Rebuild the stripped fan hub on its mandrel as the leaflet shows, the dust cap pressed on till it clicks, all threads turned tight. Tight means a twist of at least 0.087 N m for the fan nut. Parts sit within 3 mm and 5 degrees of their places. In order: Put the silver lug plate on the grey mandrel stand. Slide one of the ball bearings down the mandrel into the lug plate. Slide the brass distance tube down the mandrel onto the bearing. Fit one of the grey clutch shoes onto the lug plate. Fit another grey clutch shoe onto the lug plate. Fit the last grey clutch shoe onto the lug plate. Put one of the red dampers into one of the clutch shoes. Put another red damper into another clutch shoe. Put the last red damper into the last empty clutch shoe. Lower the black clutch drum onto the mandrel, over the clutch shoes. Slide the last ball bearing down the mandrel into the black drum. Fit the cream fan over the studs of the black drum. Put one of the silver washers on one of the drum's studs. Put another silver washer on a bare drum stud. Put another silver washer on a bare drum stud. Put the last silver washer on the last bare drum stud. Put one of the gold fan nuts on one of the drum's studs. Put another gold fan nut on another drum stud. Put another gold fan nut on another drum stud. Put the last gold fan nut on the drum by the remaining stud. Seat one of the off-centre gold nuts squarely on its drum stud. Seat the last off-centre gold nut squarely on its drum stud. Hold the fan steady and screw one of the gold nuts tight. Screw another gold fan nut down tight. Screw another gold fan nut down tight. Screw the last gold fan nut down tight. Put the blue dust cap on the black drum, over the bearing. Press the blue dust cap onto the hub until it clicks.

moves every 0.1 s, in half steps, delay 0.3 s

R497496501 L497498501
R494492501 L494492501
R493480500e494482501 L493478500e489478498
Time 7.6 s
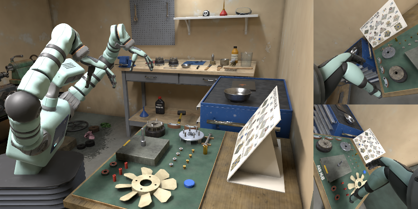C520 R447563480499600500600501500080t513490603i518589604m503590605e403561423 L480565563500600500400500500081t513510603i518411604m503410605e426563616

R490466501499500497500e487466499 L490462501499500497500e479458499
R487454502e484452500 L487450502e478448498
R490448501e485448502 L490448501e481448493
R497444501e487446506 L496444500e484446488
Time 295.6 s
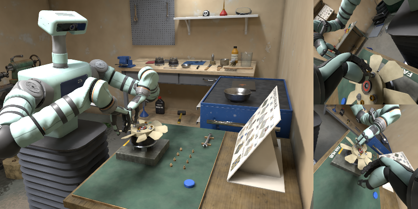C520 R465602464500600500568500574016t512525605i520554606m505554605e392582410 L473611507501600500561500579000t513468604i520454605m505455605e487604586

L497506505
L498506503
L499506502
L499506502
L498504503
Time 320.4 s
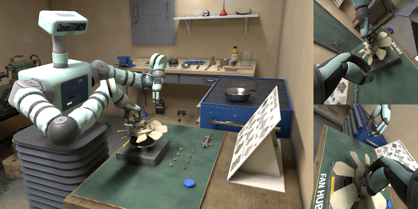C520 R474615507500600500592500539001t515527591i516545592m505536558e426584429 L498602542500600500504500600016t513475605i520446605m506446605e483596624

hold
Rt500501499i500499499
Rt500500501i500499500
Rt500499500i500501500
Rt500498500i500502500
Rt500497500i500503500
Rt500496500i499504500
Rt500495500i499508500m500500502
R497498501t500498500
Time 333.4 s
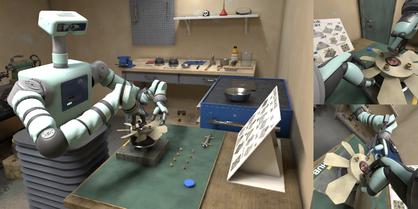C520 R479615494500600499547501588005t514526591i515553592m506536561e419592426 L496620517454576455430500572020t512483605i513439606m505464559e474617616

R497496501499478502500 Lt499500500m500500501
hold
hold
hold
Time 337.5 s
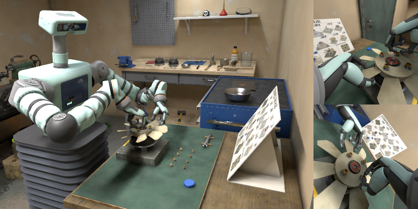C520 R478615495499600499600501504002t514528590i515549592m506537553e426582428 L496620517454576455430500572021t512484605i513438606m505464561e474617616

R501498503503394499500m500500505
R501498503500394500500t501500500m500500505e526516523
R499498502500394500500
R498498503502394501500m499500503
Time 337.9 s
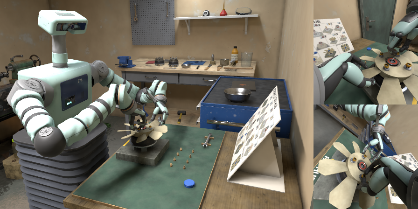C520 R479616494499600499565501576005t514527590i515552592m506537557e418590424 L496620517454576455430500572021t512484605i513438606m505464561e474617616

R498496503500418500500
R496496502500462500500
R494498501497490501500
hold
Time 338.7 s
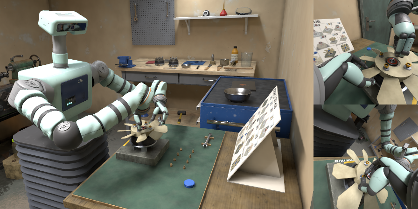C520 R479616495500600500483500598005t515527590i515552592m505537562e428589432 L496620517454576455430500572021t512484605i513438606m505464561e474617616

hold
Ri501495500
Rt500503500i500500499
Rt500499499i500498498
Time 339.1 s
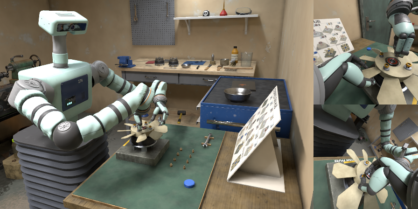C520 R479616495500600500483500598002t515529590i515550592m505537562e428590432 L496620517454576455430500572021t512484605i513438606m505464561e474617616

Rt500502498i500495497m500500499
R497498501500504500500m500500497
R498498499500508500500i501495498
R498498499500530500500t501504498i501494498m500500497
R497498498500564500500i501494497m500500497e466514475
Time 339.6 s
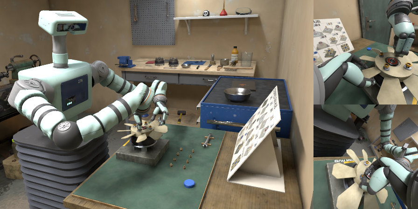C520 R479616495500600500483500599000t515530590i515549592m505537561e428590432 L496620517454576455430500572021t512484605i513438606m505464561e474617616

R498498496500586500500t501506498i501493497
R498498496501592498500
R497498498501592498500m500500498e469496474
R496498500501592498500
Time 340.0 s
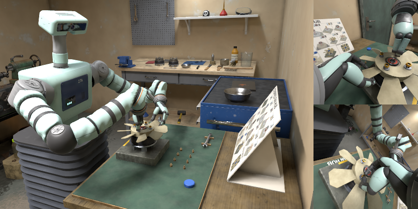C520 R479616495499600499517501598000t515530590i515548592m505537557e424591429 L496620517454576455430500572021t512484605i513438606m505464561e474617616

R496498500501592498500e495486492
R496498500503592499500m500500498
R497498501503592499500
R497498501500592500500
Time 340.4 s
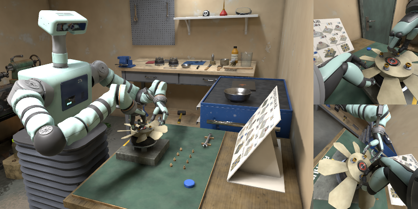C520 R479616494500600499577501564000t515530590i515548592m505537555e418589423 L496620517454576455430500572021t512484605i513438606m505464561e474617616

R497498501500594500500m500501499
R496498502500594500500
R497498501498572499500
R499496502497532498500
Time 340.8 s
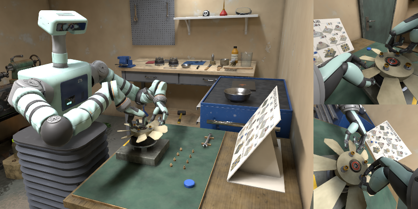C520 R478616494499600500600501498000t515530590i515548592m505537554e423583426 L496620517454576455430500572021t512484605i513438606m505464561e474617616

R497496501498508499500
hold
hold
R497498501500484500500t500503498i500497498
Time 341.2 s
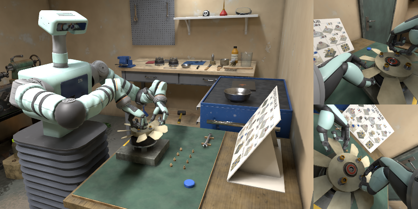C520 R478616494500600500591500458000t515530591i515548592m505538553e432572433 L496620517454576455430500572021t512484605i513438606m505464561e474617616

R499496502500464500500t499500500i500500501e478544479
R499496502499434502500t500499500i500501500
R498498499499406502500t500498500i500502500
R498500499500394500500t500497500i499503500
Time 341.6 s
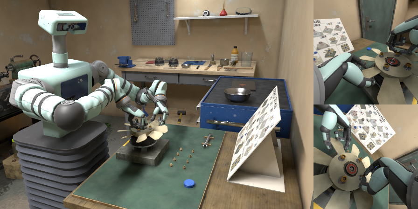C520 R478615494500600500594500466001t515530591i515548592m505538553e431573432 L496620517454576455430500572021t512484605i513438606m505464561e474617616

R498498499501392498500t500497500i499504500
R500498500501392498500t500499500m500500501e471534489
R500498500503392499500i500502499m500499504
R499496502502394501500i500500499m500499506e515520518
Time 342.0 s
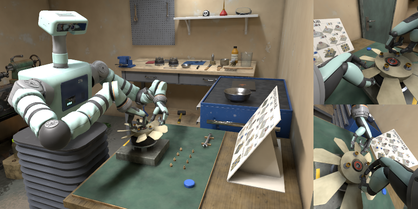C520 R478616495498600499594502535004t514527591i515550593m505538553e421585425 L496620517454576455430500572021t512484605i513438606m505464561e474617616

R499496502502394501500m500499506
R500498504502392501500m500500505
R500498504500398500500m500499503
R499498502500438500500m500500502
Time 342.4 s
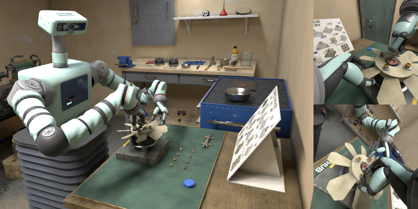C520 R479616494500600499538501592005t514527591i515553592m505537558e419591425 L496620517454576455430500572021t512484605i513438606m505464561e474617616

R497498501500478500500
R496496500m500501501
hold
Rt500502500i500497500
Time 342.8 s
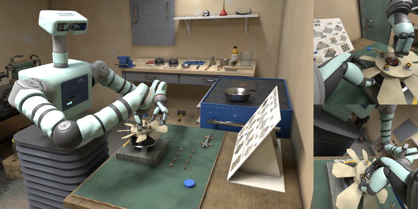C520 R479616495500600500480500598005t514527591i515553592m505536561e428589432 L496620517454576455430500572021t512484605i513438606m505464561e474617616

Rt500505500i500495500
hold
Ri501495500
Rt500498500i500499500
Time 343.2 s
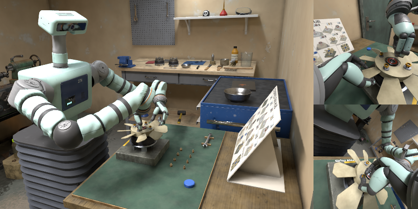C520 R479616495500600500480500598004t514528591i515551592m505536562e428589433 L496620517454576455430500572021t512484605i513438606m505464561e474617616

Rt501501498i501497498
R498498499500502500500t501502497i501496497m500500498
R498498499500506500500m500500497
R497498498500516500500t500504499i500495498
R497498498500548500500t500504499m500500497
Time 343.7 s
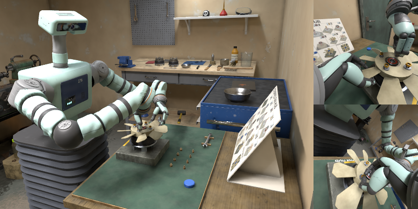C520 R479616495500600500480500598000t515530590i515549592m505537562e428589433 L496620517454576455430500572020t512484605i513438606m505464561e474617616

R497498498500578500500t501505498i501494497e462514467
R498498496500590500500t501506498m500500497
R497498498501594498500i501493497e462500470
R497498498501594498500m500500497
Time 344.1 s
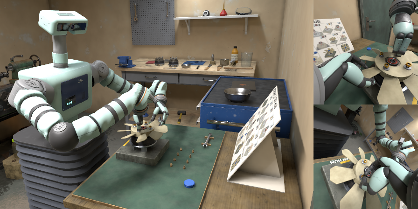C520 R479616495500600500506501600000t514530590i515548592m505537559e426589430 L496620517454576455430500572020t512484605i513438606m505464561e474617616

R496498500501594498500
R496498500501594498500e502484497
R496498500503594499500t501506497m500501498
R497498501501594498500
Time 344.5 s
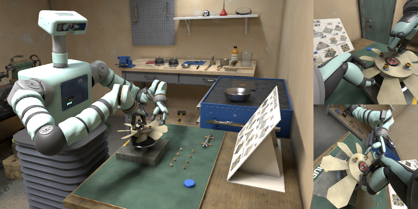C520 R479616494499600499570501571000t515530590i515548592m505537555e418589423 L496620517454576455430500572020t512484605i513438606m505464561e474617616

R496498502500592500500
R496498502500592500500
R498498503498588499500 Lt501500500
R499496502499554497500
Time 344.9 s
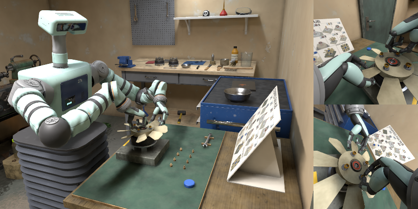C520 R478616494499600500600501507000t515530590i515548592m505538553e422583425 L496620517454576455430500572020t512484605i513438606m505464561e474617616

R499496502498518499500
Lt500499500
hold
R497498501500498500500t501505497i501496497
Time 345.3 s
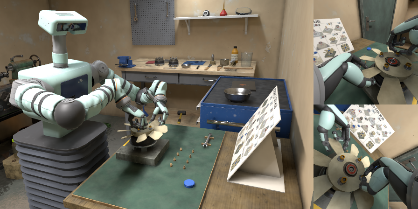C520 R478616494500600500591500459001t514530591i515548592m505538553e432572433 L496620517454576455430500572021t513484605i513438606m505464561e474617616

R499498502500486500500t500502499i500499499
R499496502500466500500t500499500i500501500
R497498501500434500500t500498500
R497498501500408500500t500498500i499502500e440572456
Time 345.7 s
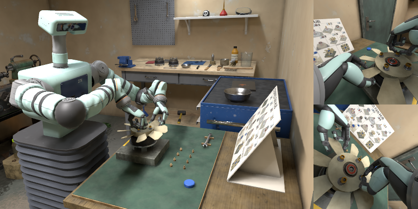C520 R478616494500600500592500460001t514530591i515548592m505538553e432571433 L496620517454576455430500572021t513484605i513438606m505464561e474617616

R498498499500396500500t500497500i499505500m500500501
R499498497500392500500t500498500m500500502
R500498500501392498500i500503500m500499505e472534488
R501498503503394499500m500500505
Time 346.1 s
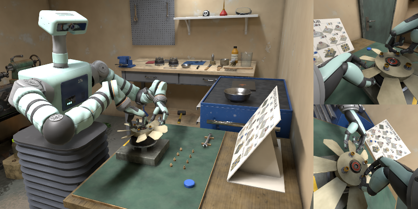C520 R478616495499600499599501514003t514528591i515549592m505538553e424582426 L496620517454576455430500572021t513484605i513438606m505464561e474617616

R501498503502392501500m500500505
R499496502500392500500i500499500m500500504e534512533
R498498503500392500500t501501500m500499503
R498500503502400501500
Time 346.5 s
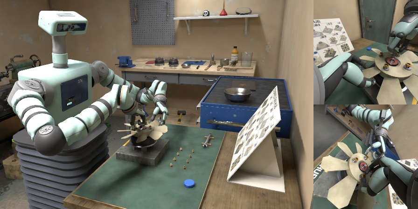C520 R479616495500600499556501583006t514526591i515553592m505537558e418589423 L496620517454576455430500572021t513484605i513438606m505464561e474618616

R496498502502438501500m500500501
Rm500500501
R497496501497496501500
hold
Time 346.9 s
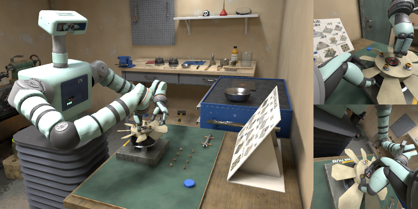C520 R479616495500600501485499599005t515527591i515552592m505536561e427589431 L496620517454576455430500572020t513484605i513438606m505464561e474617616

hold
Rt500502500i500497500
Rt500504500i501495500
Ri501494500
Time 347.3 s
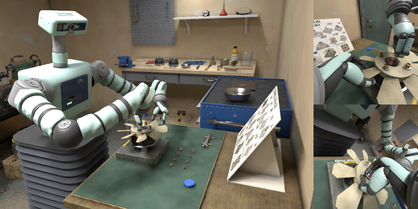C520 R479616495500600500480500598005t515527591i515552592m505536562e428588432 L496620517454576455430500572020t513484605i513438606m505464561e474617616

Rt500503500i501494500
Rt500498500i500499499
Rt500501498i500497497
R497500498500502500500t500503498i500496497m500500498
R497498498500506500500t500503498i501496498m500500497
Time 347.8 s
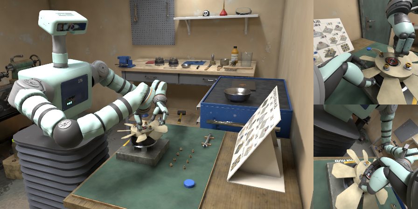C520 R479616495500600500480500598000t515530591i516548593m505536562e429588433 L496620517454576455430500572020t513484605i513438606m505464561e474617616

R497498498500516500500t500504499i501495498
R497498498500548500500t501505498i501494497m500500497
R498498496501578498500i501493497m500500497
R498498496501590498500t501506497e456510464
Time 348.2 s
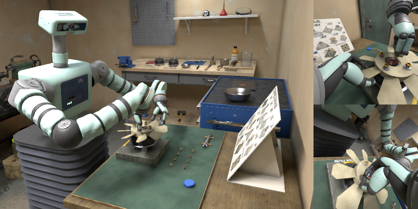C520 R479616495500600500484500599000t515529590i516548592m505536560e428588432 L496620517454576455430500572020t513484605i513438606m505464561e474617616

R498498496501594498500m500500497
R497498498501594498500
R496498500501594498500e487486487
R496498500503594499500m500500498
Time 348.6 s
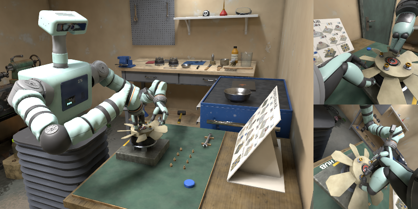C520 R479616495499600499541501591000t514529590i515548592m505536557e421589426 L496620517454576455430500572020t513484605i513438606m505464561e474617616

R496498500503594499500
R496498500501594498500
R496498502501592498500m500501499
R496498502500592500500
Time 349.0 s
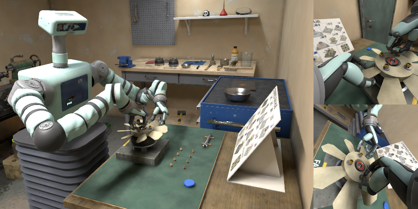C520 R479616494499600500591501542000t514529590i515548592m505537554e418586423 L496620517454576455430500572021t513484605i513438606m505464561e474617616

R496496502500588500500
R498496503498554499500
R499496502498518499500
hold
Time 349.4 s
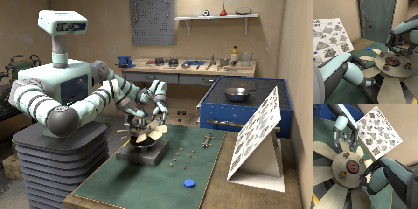C520 R478616494499600501596501473001t514529590i515547592m505537553e428576429 L496620517454576455430500572020t513484605i513438606m505464561e474617616

hold
R497496501498486499500t501505498i501495497
R497496501500464500500t500502499i500498499e476542478
R497498501502434501500t500499500i500501500
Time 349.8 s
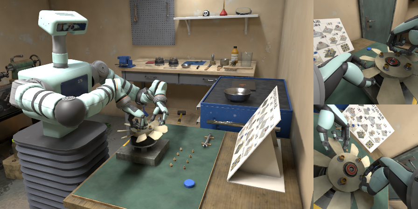C520 R478616494500600500591500458001t514529590i515547592m505537553e432570433 L496620517454576455430500572020t513484605i513438606m505464561e474617616

R497498501500406500500t500498500i500502500
R497498501498394499500t500497500i500503500
R498498499500392500500t500497500i500503500
R500498500502392501500e472534488
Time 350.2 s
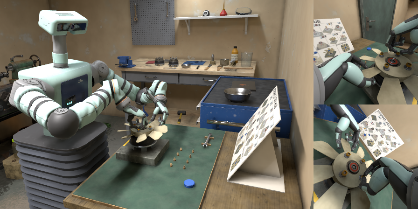C520 R478616495499600500600501495001t514529590i515548592m505537553e427578428 L496620517454576455430500572020t513484605i513438606m505464561e474617616

R501498503503392499500t500499500i499502500
R501498503503392499500t500501500m500499504
R499498502502392501500m500499506e535514531
R498498503500392500500m500499506
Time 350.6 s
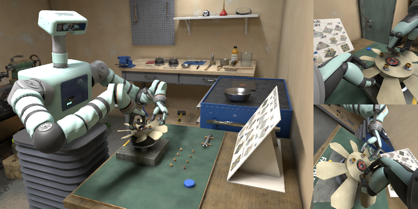C520 R478616494499600499572502570006t514526590i515551592m505537553e418586423 L496620517454576455430500572020t513484605i513438606m505464561e474617616

R498498503500400500500m500500505
R498496503500438500500m500500504
R496496502500478500500m500500502
Rm500500502
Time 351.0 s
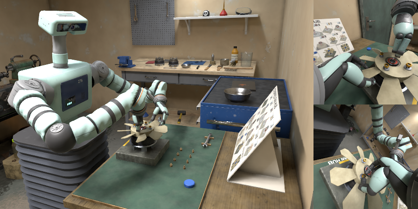C520 R479616495500600500498500600005t514527590i515552592m505536559e424589428 L496620517454576455430500572020t513484605i513438606m505464561e474618616

hold
Rt500502500i500496499
Rt501504500i501494499
hold
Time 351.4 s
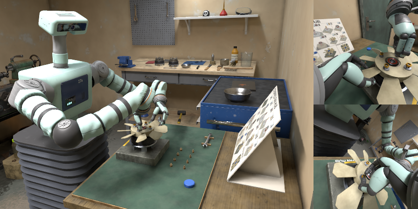C520 R478616495500600500479500598005t514527590i515552592m505536562e428588432 L496620517454576455430500572020t513484605i513438606m505464561e474618616

Rt500503500i500497500
R498498499t500501500i500501500
Rt500500499i500498499m500501499
Rt500502498i501495497m500500498
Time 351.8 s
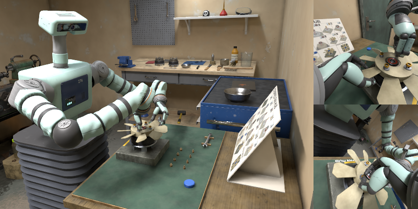C520 R479616495500600500480500598000t515530591i515548592m505536563e428588432 L496620517454576455430500572020t513484605i513438606m505464561e474618616

R498498499500506500500i501495498m500500497
R498498499500516500500t500503499i501495498m500500497
R498498499500548500500t500504498i501494497m500500497
R497498498500578500500t501505498m500500497
R497498498500590500500t501506497i501493497e455506466
